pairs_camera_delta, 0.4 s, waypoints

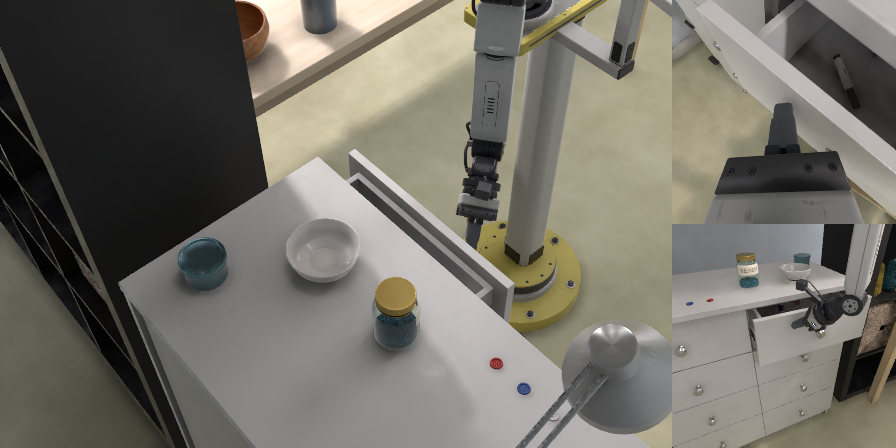R 247 41 1729, -18 98 -3, -98 -18 -4, 0. Camera 1496, -6 -63 -78

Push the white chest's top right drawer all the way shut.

position x=-45 y=+29 z=-20 rotation rx=-1.8 ry=+3.0 rz=+4.8 grip=+1
